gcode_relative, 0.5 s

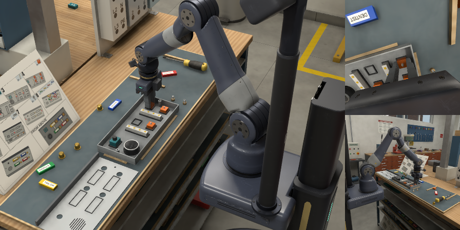R 502 -124 37, 0 0 -100, 0 -100 0, 23. Base. Camera -330 1218 1293, 37 -67 -64, -88 -47 -2

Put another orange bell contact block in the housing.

G91 G1 X-0.4 Y0.1 Z0.2 A0.2 B-0.2 C0.0 S37.8
